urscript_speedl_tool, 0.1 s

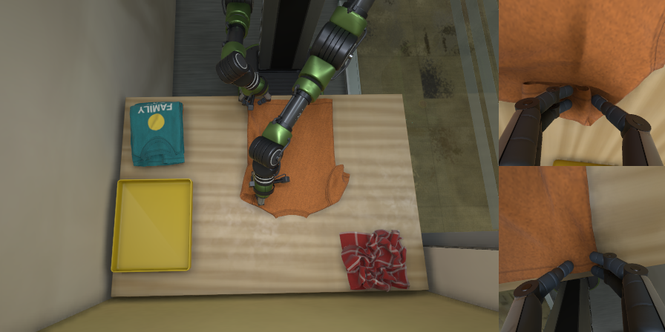R 30 1072 487, 1 100 0, -100 1 10, 24, tips 0 -21 145, 12 20 146, -12 20 146. L 40 1070 162, -11 99 0, 10 1 -99, 27, tips 0 23 146, 12 -21 147, -12 -21 147. Base. Camera 1093, 1 97 22, 100 -1 0

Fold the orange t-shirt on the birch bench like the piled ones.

speedl(in_tool([0.000, 0.000, 0.000, 0.00, 0.00, 0.00]), a=5) # right
rq_move(207) # right
set_thumb([0.000, 0.000, 0.000]) # right
set_index([0.000, 0.000, 0.000]) # right
set_middle([0.000, 0.000, 0.000]) # right
speedl(in_tool([0.000, 0.000, 0.000, 0.00, 0.00, 0.00]), a=5) # left
rq_move(221) # left
set_thumb([0.000, -0.033, -0.010]) # left
set_index([0.000, 0.022, 0.000]) # left
set_middle([0.000, 0.022, 0.000]) # left
set_base([0.000, 0.000, 0.00])
